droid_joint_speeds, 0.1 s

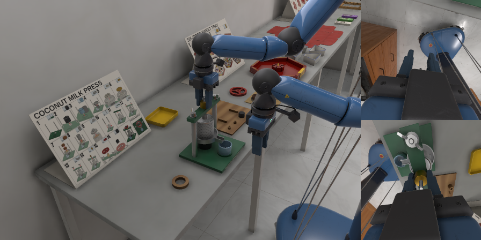R joints -24 33 70 0 -102 -42, 579 6 212, 0 0 -100, 91 -41 0, 29. L joints -3 -8 118 0 -110 -20, 380 200 175, 0 0 -100, -40 -92 0, 34. Torso joints 824. Base. Camera 436 1015 788, 19 -82 -54, -98 -19 -6

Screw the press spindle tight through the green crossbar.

[0.01, 0.03, -0.06, 0.00, 0.03, 2.20, 0.83, 0.00, 0.00, -0.01, 0.00, 0.00, 0.00, 0.64, 0.000, 0.000, 0.000, 0.00]
